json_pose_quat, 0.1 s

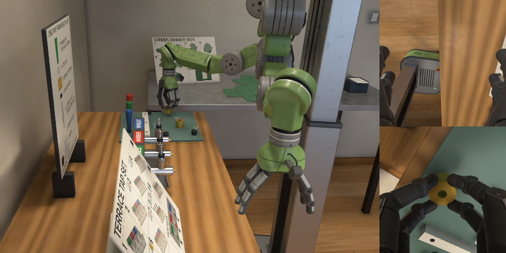R 451 -353 52, 0 0 -100, -74 67 0, 10, tips 20 -12 146, 18 13 146, -18 13 145, -18 -15 146. L 115 596 189, 0 0 -100, 99 13 0, 126, tips 18 74 147, 18 -74 147, -18 -74 147, -18 74 147. Base. Camera 278 1280 648, 4 -92 -39, -100 -6 4
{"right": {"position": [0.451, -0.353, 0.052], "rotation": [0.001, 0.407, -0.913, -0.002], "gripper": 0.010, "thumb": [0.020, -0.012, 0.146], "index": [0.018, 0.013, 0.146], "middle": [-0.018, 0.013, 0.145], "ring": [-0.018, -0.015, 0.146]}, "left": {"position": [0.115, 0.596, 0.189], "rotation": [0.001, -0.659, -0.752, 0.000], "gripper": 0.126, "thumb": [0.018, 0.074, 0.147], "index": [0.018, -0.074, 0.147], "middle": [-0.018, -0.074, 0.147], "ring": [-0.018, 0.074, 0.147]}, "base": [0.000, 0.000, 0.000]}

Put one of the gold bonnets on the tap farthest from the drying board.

{"right": {"position": [0.451, -0.352, 0.067], "rotation": [0.002, 0.407, -0.913, -0.002], "gripper": 0.000, "thumb": [0.019, -0.004, 0.142], "index": [0.018, 0.000, 0.140], "middle": [-0.018, 0.000, 0.140], "ring": [-0.018, -0.002, 0.140]}}
